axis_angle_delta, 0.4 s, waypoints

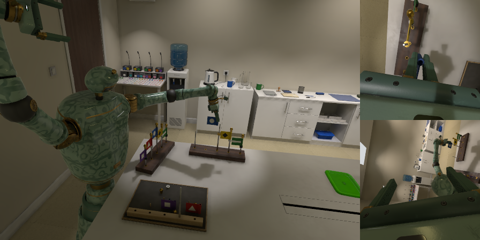R 207 -246 894, 25 95 -21, 46 -31 -84, 110. L 561 573 308, 30 7 -95, 24 -97 1, 13. Base. Camera 901 -795 901, -38 83 -40, 90 43 3

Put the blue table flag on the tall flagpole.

right position: 0.0 -0.1 0.0; rotation: -0.98 0.14 0.12 0.4
left position: -1.0 4.2 0.4; rotation: 0.94 -0.06 0.34 0.4; gripper: 0.0
base: 0.0 0.0 0.0
